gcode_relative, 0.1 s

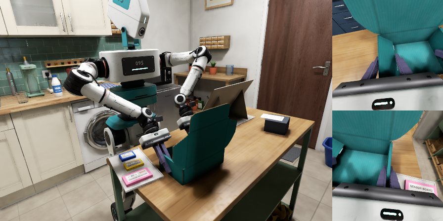R 589 -140 27, 71 -1 -71, -1 -100 0, 9. L 584 67 47, 69 -3 -72, -1 -100 3, 57. Base. Camera 1118 -525 504, -77 55 -32, 59 80 -4

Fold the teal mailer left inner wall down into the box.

T1 G91 G1 X0.0 Y0.0 Z0.0 A0.0 B0.0 C0.0 S6.3
T2 G91 G1 X0.5 Y-0.2 Z-1.6 A0.0 B0.0 C0.0 S55.7
